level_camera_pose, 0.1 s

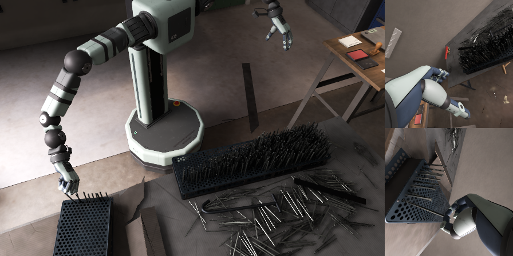R -411 989 516, -29 72 -64, 89 -5 -46, 0, tips 15 32 91, 16 44 92, 5 37 57, -8 35 51. L 397 752 1134, 0 100 0, -73 0 68, 81, tips 13 10 103, 18 -89 104, 3 -89 105, -11 -90 102. Base. Camera 1161, 3 76 65, 100 -4 0
R397747379471572436589495454000t500500500i500500500m500500500r500500500 L599688534500600500427500568081t500500500i500500500m500500500r500500500 B500500500

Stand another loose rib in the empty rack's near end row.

R397747379471571436589496454000t500502499i500498499
